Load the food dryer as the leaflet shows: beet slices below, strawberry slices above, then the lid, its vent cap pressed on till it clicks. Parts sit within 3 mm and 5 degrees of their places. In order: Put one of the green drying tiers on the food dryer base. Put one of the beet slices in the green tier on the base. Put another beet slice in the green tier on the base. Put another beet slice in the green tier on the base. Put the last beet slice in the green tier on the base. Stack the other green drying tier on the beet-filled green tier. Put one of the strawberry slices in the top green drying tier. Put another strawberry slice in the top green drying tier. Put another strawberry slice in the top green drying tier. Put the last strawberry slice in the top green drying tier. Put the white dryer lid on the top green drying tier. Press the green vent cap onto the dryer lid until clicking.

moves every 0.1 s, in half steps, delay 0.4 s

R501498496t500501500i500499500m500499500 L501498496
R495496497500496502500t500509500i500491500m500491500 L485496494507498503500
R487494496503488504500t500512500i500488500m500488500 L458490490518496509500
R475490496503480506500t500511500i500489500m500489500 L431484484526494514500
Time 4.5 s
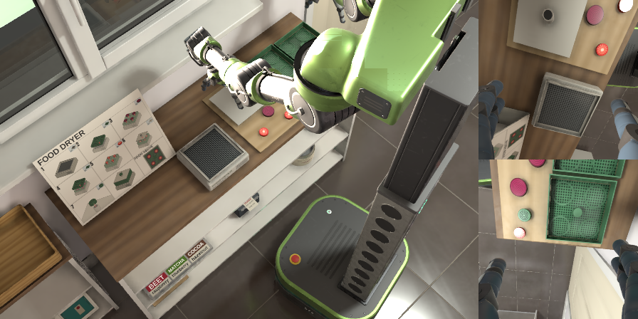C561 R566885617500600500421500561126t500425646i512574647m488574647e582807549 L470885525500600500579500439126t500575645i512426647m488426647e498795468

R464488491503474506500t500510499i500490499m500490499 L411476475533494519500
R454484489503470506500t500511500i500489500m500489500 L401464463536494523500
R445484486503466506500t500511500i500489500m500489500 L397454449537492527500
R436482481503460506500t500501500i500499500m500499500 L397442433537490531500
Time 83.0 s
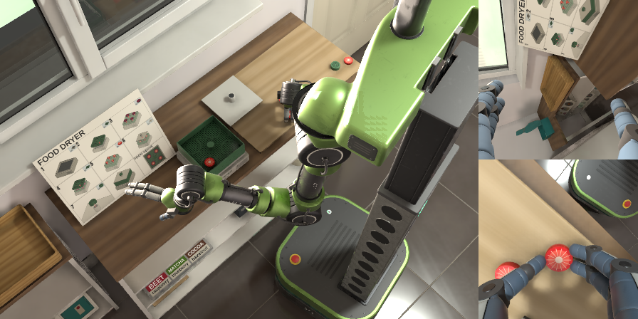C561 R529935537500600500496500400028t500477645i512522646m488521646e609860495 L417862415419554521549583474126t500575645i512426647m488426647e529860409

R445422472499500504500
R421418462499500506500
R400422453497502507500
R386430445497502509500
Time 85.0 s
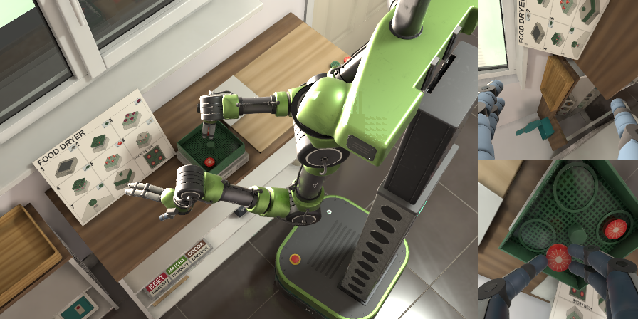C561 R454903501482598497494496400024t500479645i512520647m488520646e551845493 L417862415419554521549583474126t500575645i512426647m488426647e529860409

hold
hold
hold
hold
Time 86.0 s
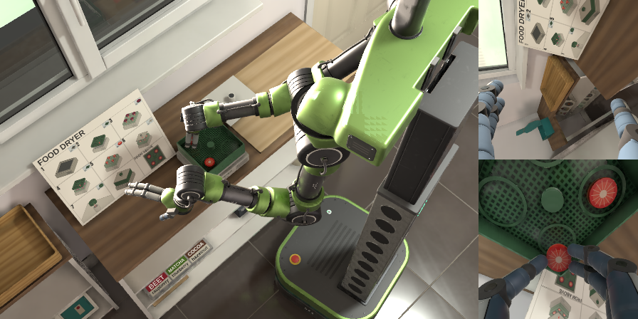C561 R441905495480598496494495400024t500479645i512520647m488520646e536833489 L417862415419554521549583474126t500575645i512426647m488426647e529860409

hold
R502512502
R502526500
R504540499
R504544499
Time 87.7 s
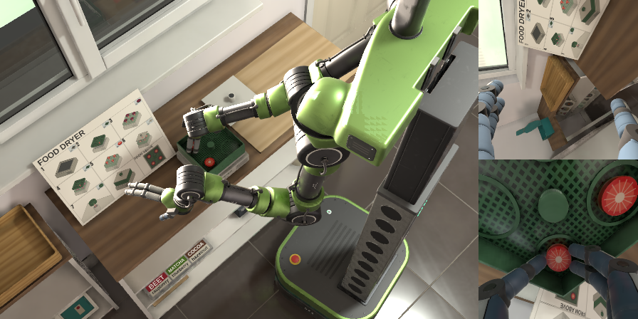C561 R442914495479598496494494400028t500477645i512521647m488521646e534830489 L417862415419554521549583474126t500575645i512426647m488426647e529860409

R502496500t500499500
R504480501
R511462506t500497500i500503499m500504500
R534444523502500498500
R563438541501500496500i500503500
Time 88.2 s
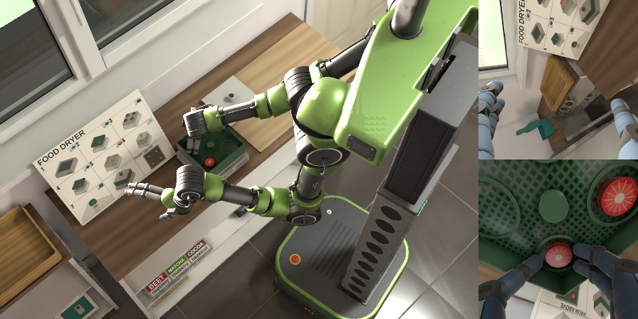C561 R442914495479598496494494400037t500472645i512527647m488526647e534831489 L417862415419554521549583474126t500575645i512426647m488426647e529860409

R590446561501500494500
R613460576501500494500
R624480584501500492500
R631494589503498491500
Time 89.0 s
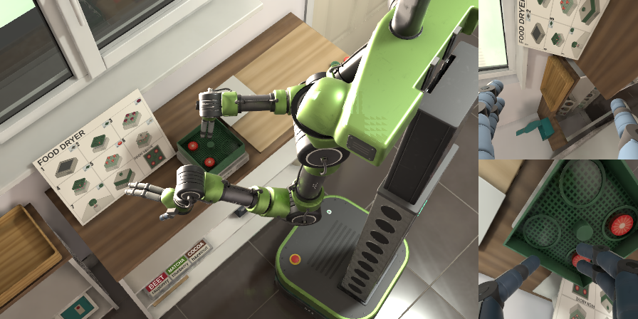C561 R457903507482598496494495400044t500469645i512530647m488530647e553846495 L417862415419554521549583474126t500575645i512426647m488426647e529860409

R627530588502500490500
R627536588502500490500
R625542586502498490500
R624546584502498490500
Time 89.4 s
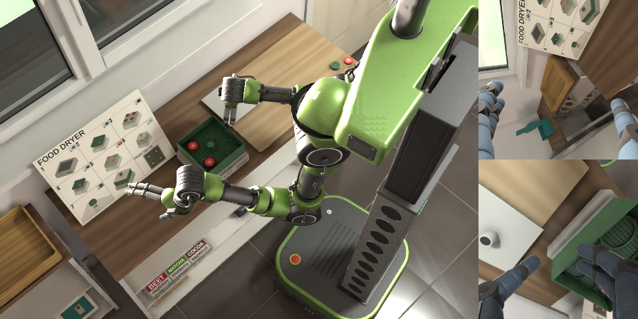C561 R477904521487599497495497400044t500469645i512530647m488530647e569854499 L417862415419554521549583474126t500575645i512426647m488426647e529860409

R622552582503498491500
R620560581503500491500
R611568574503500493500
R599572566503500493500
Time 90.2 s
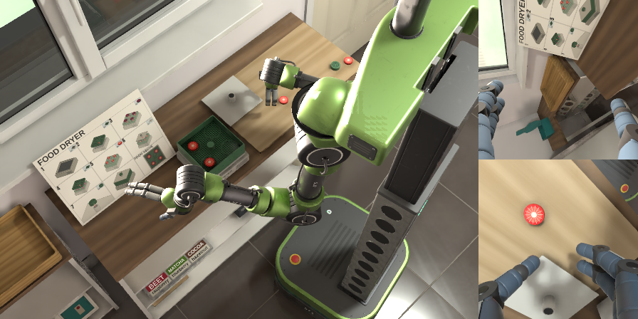C561 R514918547497600499495499400044t500469645i512530647m488530647e596860499 L417862415419554521549583474126t500575645i512426647m488426647e529860409

R507508503
hold
hold
hold
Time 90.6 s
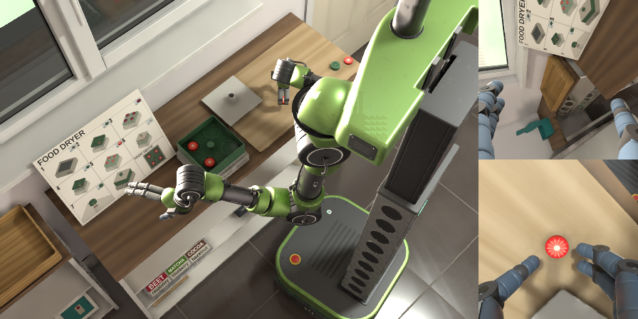C561 R525928554500600500496500400044t500469645i512530647m488530647e600860498 L417862415419554521549583474126t500575645i512426647m488426647e529860409

hold
hold
hold
R500500498
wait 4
R502510500
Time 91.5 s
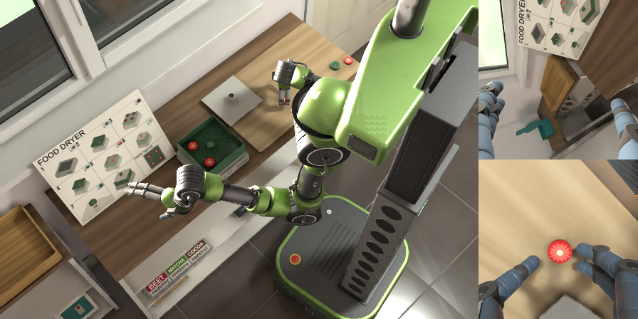C561 R525929555500600500496500400044t500469645i512530647m488530647e600860498 L417862415419554521549583474126t500575645i512426647m488426647e529860409

R502522500
R502530500
R502530500t500504500i500495500m500496500
R502522500t500512500i500488500m500488500
Rt500506500i500495500m500495500
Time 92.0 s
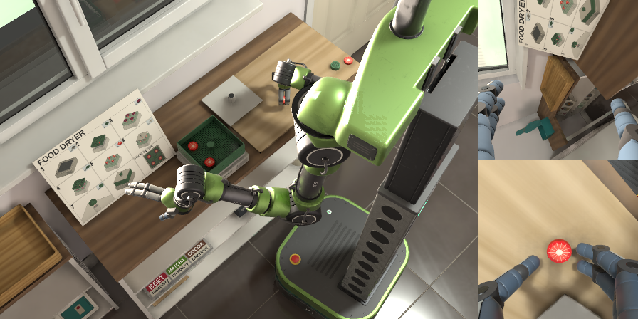C561 R525930555500600500496500400044t500469645i512530647m488530647e600860498 L417862415419554521549583474126t500575645i512426647m488426647e529860409

Rt500504499i500496499m500497499
Rt500505499i500495499m500496499
hold
R502500500t500504499i500495499
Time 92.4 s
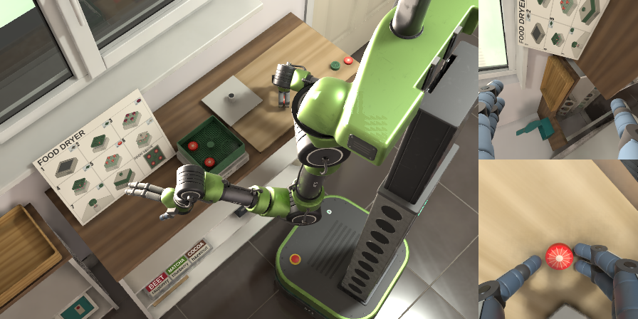C561 R525934555500600500496500400036t500473645i512526647m488526647e599860498 L417862415419554521549583474126t500575645i512426647m488426647e529860409

R502488500t500504499i500494499m500496499
R499472496
R490454485m500496499
R475442471498500498500i500496499
R458434450497500496500
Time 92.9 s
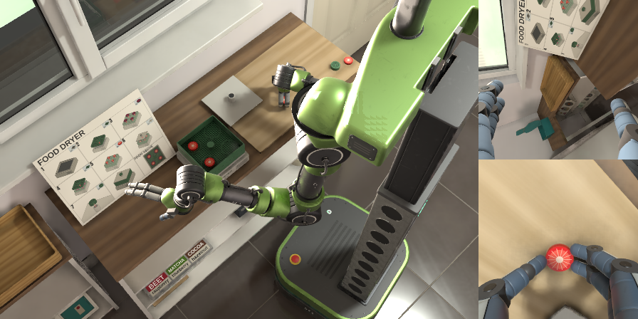C561 R525935555500600500496500400028t500478645i512523646m488522646e599860498 L417862415419554521549583474126t500575645i512426647m488426647e529860409

R441430434497500494500
R429430418497500492500
R421432407496500490500
R416436402496502488500
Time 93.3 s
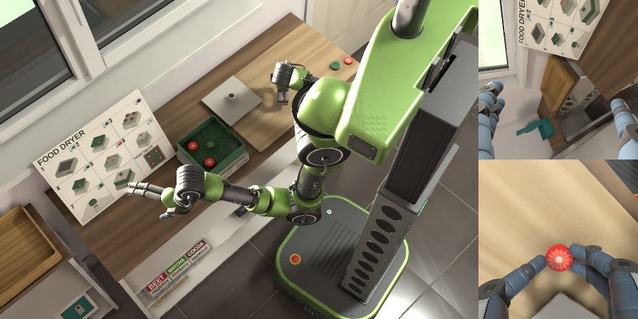C561 R523928552500600500495500400027t500478645i512521646m488521646e600860498 L417862415419554521549583474126t500575645i512426647m488426647e529860409

R413442398494502489500
R411446396494502489500
R409450395494502489500
R409454393494502489500
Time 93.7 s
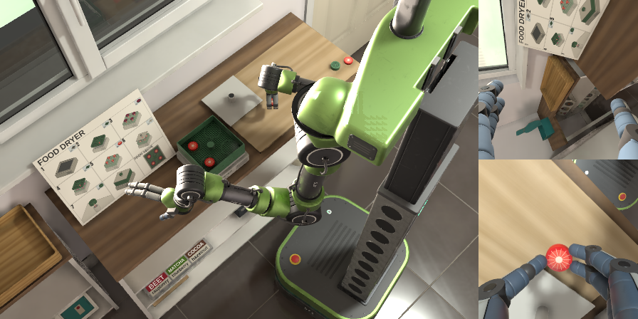C561 R512918540504600499495499400026t500478645i512521646m488521646e594860499 L417862415419554521549583474126t500575645i512426647m488426647e529860409

R408458391494502489500
R408462391495502491500
R408468391495500491500
R411478396497500492500
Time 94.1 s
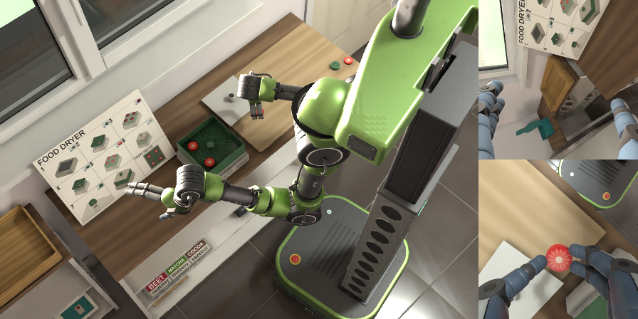C561 R498910524511599497494498400026t500478645i512521646m488521646e580857500 L417862415419554521549583474126t500575645i512426647m488426647e529860409

R418488403497500492500
R435500421
R453510443497502496500
R472510466
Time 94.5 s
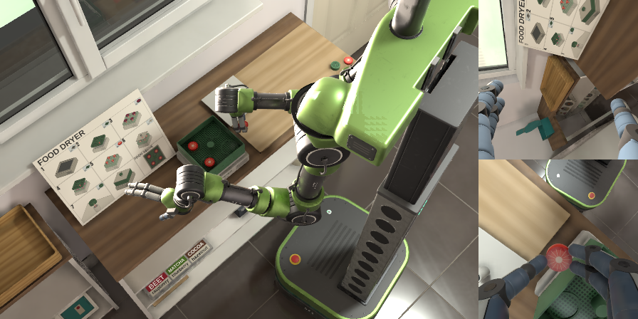C561 R484904507516599495493496400026t500478645i512521646m488521646e563851496 L417862415419554521549583474126t500575645i512426647m488426647e529860409

hold
R497502494
hold
hold
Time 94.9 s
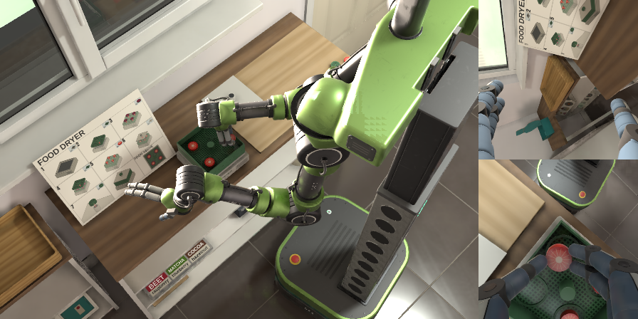C561 R474904495520598494493495400026t500478645i512521646m488521646e548843491 L417862415419554521549583474126t500575645i512426647m488426647e529860409

hold
R502512500
R502526500
R502540500
R502546500
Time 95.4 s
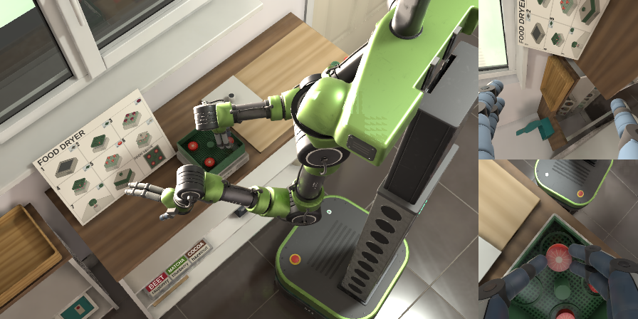C561 R473905493520598493492495400026t500478645i512521646m488521646e546841490 L417862415419554521549583474126t500575645i512426647m488426647e529860409

R502538500
R502528500
hold
hold
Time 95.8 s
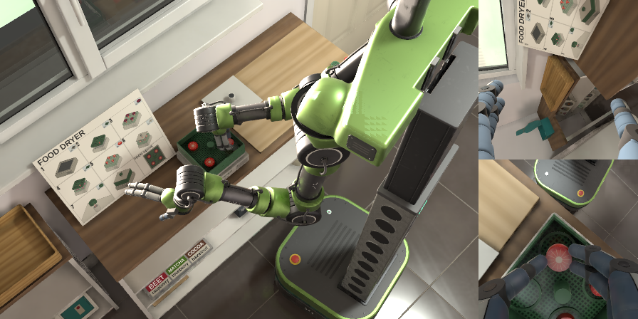C561 R473908493520598493492495400026t500478645i512521646m488521646e545841490 L417862415419554521549583474126t500575645i512426647m488426647e529860409

Rt500501500i500499500m500499500
R504498499t500499500i500501500m500501500
Rt500498500i500502500m500502500
Rt500496500i500504500m500504500
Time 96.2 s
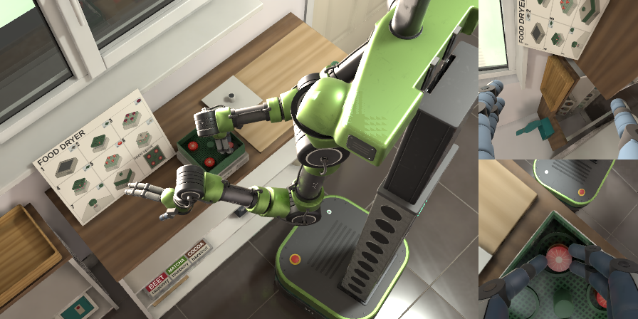C561 R472914493520598493492495400026t500478645i512521646m488521646e544840490 L417862415419554521549583474126t500575645i512426647m488426647e529860409

hold
Ri500503500m500503500
Rt500498500
Ri500503500
Rt500498500
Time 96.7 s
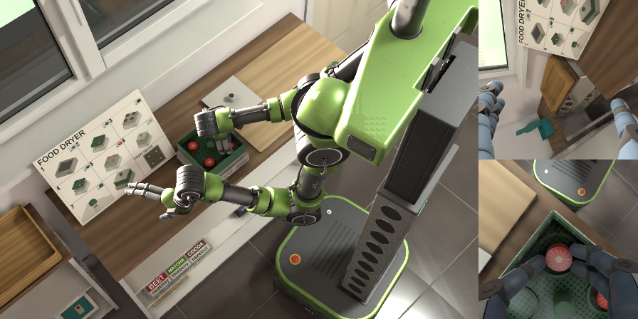C561 R472914493519598493492495400030t500476645i512523646m488522646e544840490 L417862415419554521549583474126t500575645i512426647m488426647e529860409

hold
Rt500498500i500503500
R504498501
hold
Rt500501500i500501501
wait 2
R504482499
R507464503t500496500i500504500m500504500
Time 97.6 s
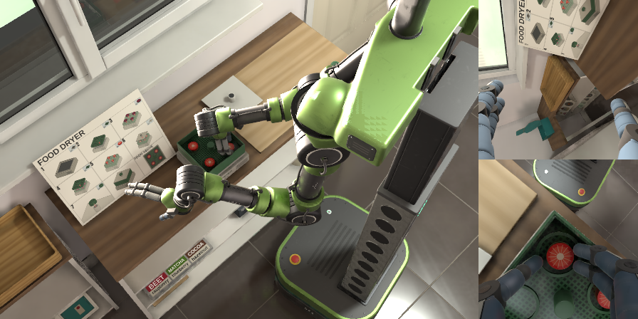C561 R473914493519598493492495400037t500472645i512527646m488525646e545840490 L417862415419554521549583474126t500575645i512426647m488426647e529860409

R525444518
R547434539500500502500i500502499
R577444565500502502500m500502500
R598458584501502504500
R612478594503504504500
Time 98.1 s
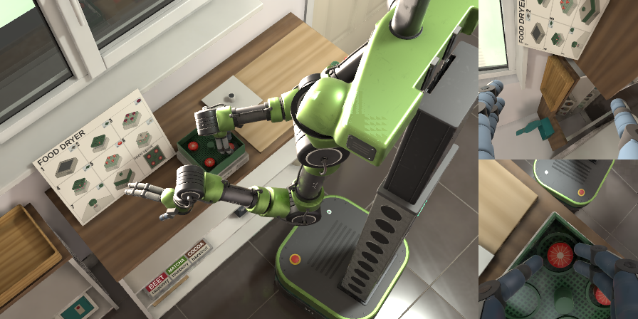C561 R473911493519598493492495400039t500471645i512529647m488527646e545841490 L417862415419554521549583474126t500575645i512426647m488426647e529860409

R619490599
R619500599503504504500
R619506599503504504500
R619510599503504504500
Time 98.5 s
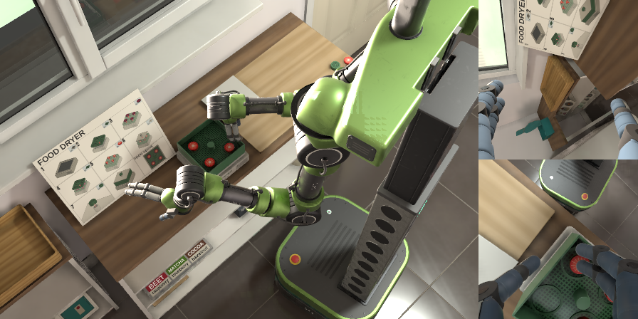C561 R483903503517598493492495400043t500469645i512530646m488530646e556848494 L417862415419554521549583474126t500575645i512426647m488426647e529860409

R619514599503504504500
R619516599505504505500
R619518599505504505500
R618520597505504505500
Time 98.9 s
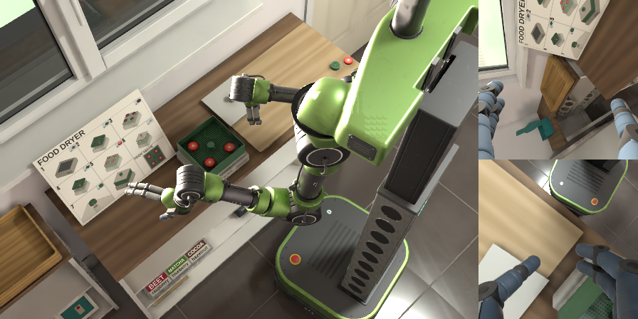C561 R501903518515599494490495401043t500469645i512530646m488530646e574856498 L417862415419554521549583474126t500575645i512426647m488426647e529860409

R616522597503504506500
R616524597503504506500
R616524597505506505500
R616526597505506505500
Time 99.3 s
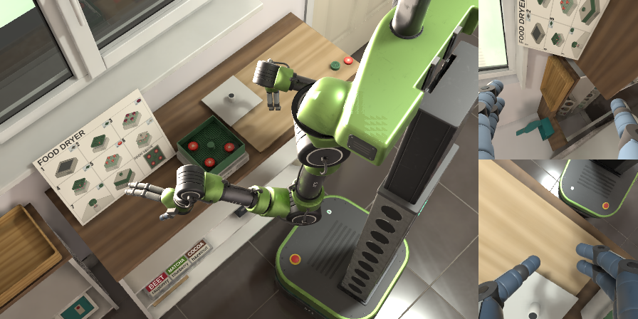C561 R518905534512599495488496401043t500469645i512530646m488530646e591859499 L417862415419554521549583474126t500575645i512426647m488426647e529860409

R614528596505504505500
R614530598505504505500
R614530596505504505500
R614532598505504505500
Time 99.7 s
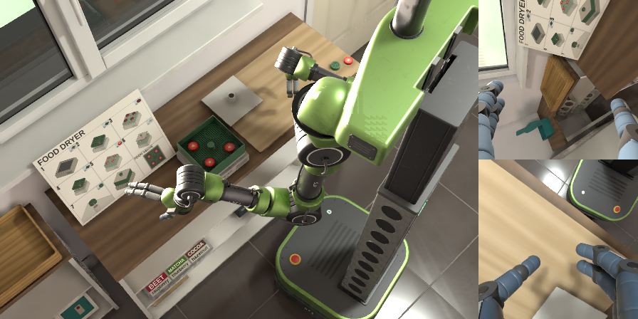C561 R536909550509600495485497401043t500469645i512530646m488530646e604860496 L417862415419554521549583474126t500575645i512426647m488426647e529860409

R614534596505504505500
R614536598505504505500
R614538596505504505500
R614538598505504505500
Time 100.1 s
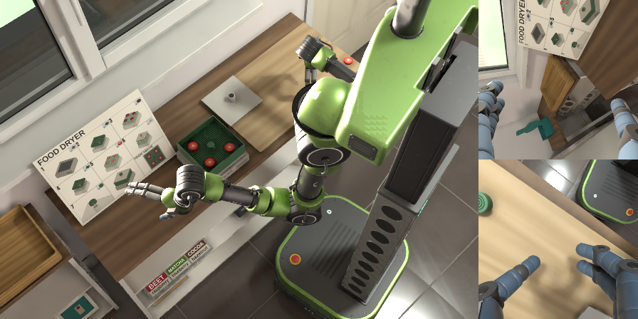C561 R553914565506600496483497401044t500469645i512530646m488530646e609859490 L417862415419554521549583474126t500575645i512426647m488426647e529860409

R612540596505504503500
R607542593505504503500
R600542586
R584538570504502501500
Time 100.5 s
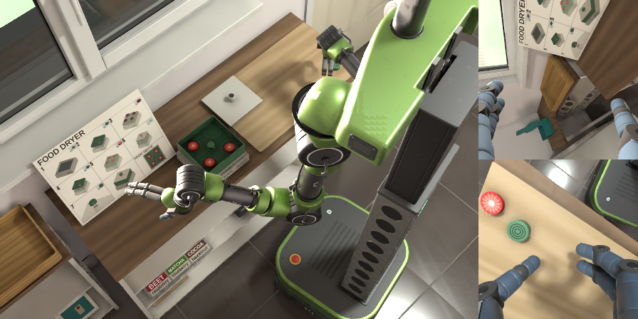C561 R570919580502600497481498402044t500469645i512530646m488530646e607859488 L417862415419554521549583474126t500575645i512426647m488426647e529860409

R563532553
R539522532
hold
hold
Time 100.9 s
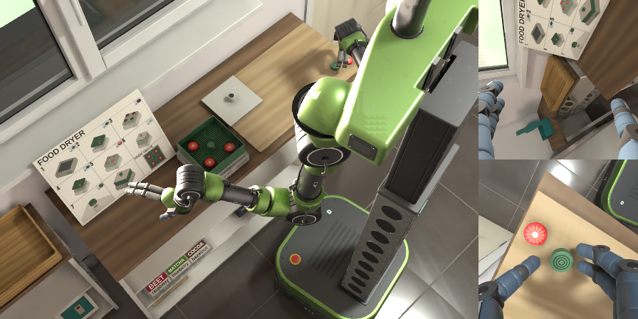C561 R586926594500600499479499402044t500469645i512530646m488530646e603860493 L417862415419554521549583474126t500575645i512426647m488426647e529860409

hold
hold
hold
hold
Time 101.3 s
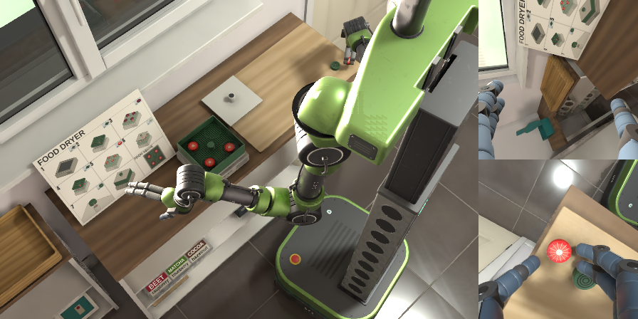C561 R592929600500600500479500402044t500469645i512530646m488530646e602860498 L417862415419554521549583474126t500575645i512426647m488426647e529860409

hold
R500498498
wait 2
R500512498
R500524498
R500532498
R500530498t500503500i500497500m500496500
R500520500t500511500i500489500m500488500
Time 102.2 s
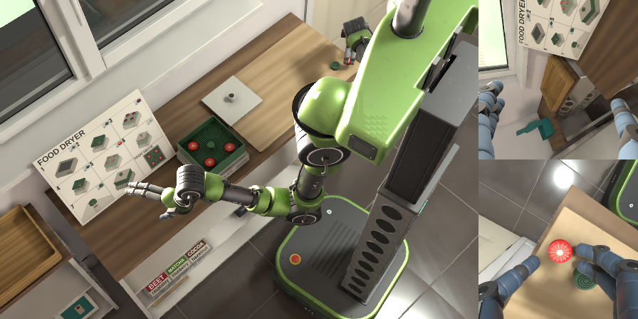C561 R592929600500600500479500402044t500469645i512530646m488530646e602860498 L417862415419554521549583474126t500575645i512426647m488426647e529860409

R500512500t500511500
Rt500501500i500499500m500499500
Rt500504499i500498500m500497499
Ri500498499
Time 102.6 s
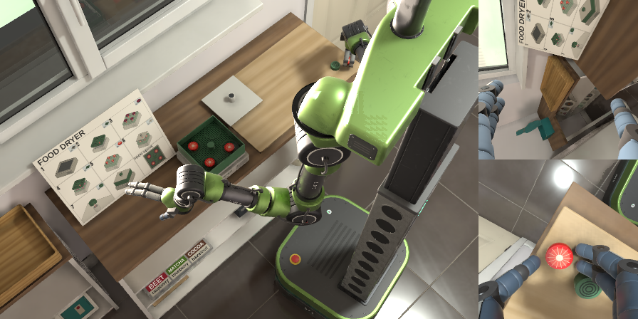C561 R592934600500600500479500402040t500471645i512528646m488528646e602860499 L417862415419554521549583474126t500575645i512426647m488426647e529860409

R502500498t500505499i500496499m500496499
R499488496
R493474493
R477458483m500496499
R457450468t500504499
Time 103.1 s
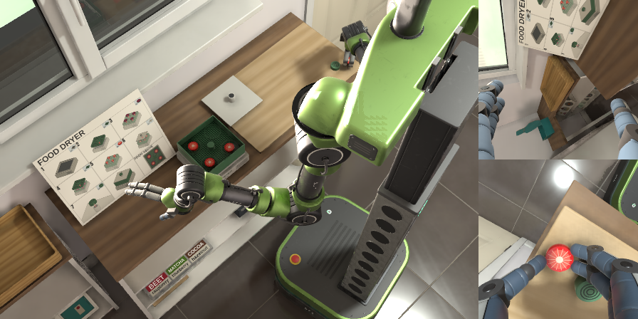C561 R592935600500600500479500402028t500477645i512523646m488522646e601860499 L417862415419554521549583474126t500575645i512426647m488426647e529860409

R432448452
R410448439500498500500
R394450429
R385454423498496502500
